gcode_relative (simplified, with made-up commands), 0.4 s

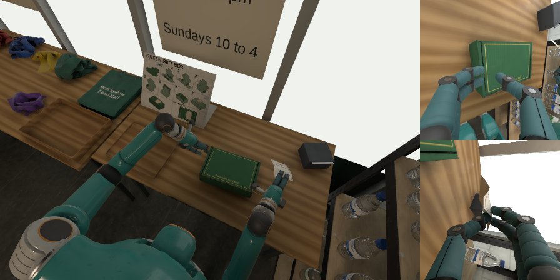R 548 -230 170, 95 -15 -27, 28 2 96, 0, tips 0 -5 145, 12 8 146, -12 6 147. L 530 110 146, 26 -50 -82, -5 -86 51, 19, tips 0 18 146, 12 -18 147, -12 -17 146. Base. Camera 128 -106 904, 51 23 -83, 44 -90 2

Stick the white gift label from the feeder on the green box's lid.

T1 G91 G1 X-23.0 Y76.3 Z-3.2 A-0.6 B-0.4 C-3.4 S0.4
T2 G91 G1 X0.0 Y0.0 Z0.0 A0.0 B0.0 C0.0 S19.0
